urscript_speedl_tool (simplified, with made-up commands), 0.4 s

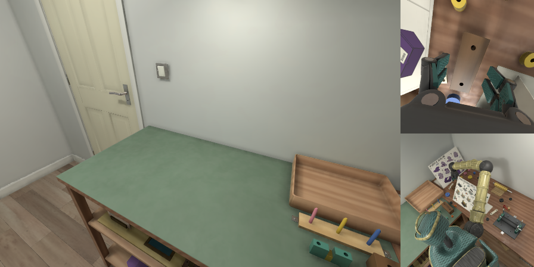R 842 505 190, 0 100 0, -44 0 -90, 81. Base. Camera 598, 0 47 88, 100 0 0

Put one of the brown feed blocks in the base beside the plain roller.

speedl(in_tool([-0.001, 0.000, 0.006, 0.00, 0.00, 0.00]), a=5)
rq_move(70)
set_base([0.000, 0.000, 0.000])
